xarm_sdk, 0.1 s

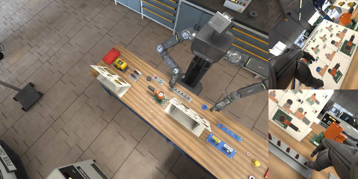R 383 -77 69, 0 18 -98, 100 1 0, 7, tips 13 25 105, 13 53 106, 5 37 62, -9 34 55, -18 33 50. L 412 346 218, 34 0 -94, -87 37 -31, 58, tips 12 -4 105, 20 -74 106, 5 -75 106, -8 -34 56, -18 -33 50. Base. Camera 996 96 1548, -20 -31 -93, -64 76 -12
right.set_servo_cartesian([383.2, -77.4, 69.3, -179.8, -10.1, 90.5])
right.set_gripper_position(76)
right.move_thumb(12.9, 25.0, 104.9)
right.move_index(12.8, 53.1, 105.5)
right.move_middle(5.4, 36.5, 62.1)
right.move_ring(-8.5, 33.7, 55.4)
right.move_little(-18.1, 32.9, 50.0)
left.set_servo_cartesian([412.0, 346.4, 218.1, -161.5, 7.5, -110.8])
left.set_gripper_position(612)
left.move_thumb(12.3, -3.9, 104.7)
left.move_index(20.0, -74.2, 105.6)
left.move_middle(5.3, -74.8, 105.5)
left.move_ring(-8.4, -33.5, 55.6)
left.move_little(-18.0, -33.2, 50.0)
base.move(0.0, 0.0, 0.0)

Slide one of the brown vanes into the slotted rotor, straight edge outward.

right.set_servo_cartesian([382.1, -76.8, 48.8, -179.8, -10.4, 89.6])
right.set_gripper_position(79)
right.move_thumb(12.8, 25.2, 104.9)
right.move_index(12.6, 53.5, 105.4)
right.move_middle(5.4, 37.2, 61.6)
right.move_ring(-8.6, 33.7, 55.5)
right.move_little(-17.9, 32.9, 50.1)
left.set_servo_cartesian([412.5, 346.4, 217.9, -161.5, 7.5, -110.8])
left.set_gripper_position(613)
left.move_thumb(12.4, -3.8, 104.7)
left.move_index(20.0, -74.3, 105.6)
left.move_middle(5.3, -75.0, 105.6)
left.move_ring(-8.5, -34.0, 55.2)
left.move_little(-17.7, -32.9, 49.9)
base.move(-0.1, -0.1, 0.0)
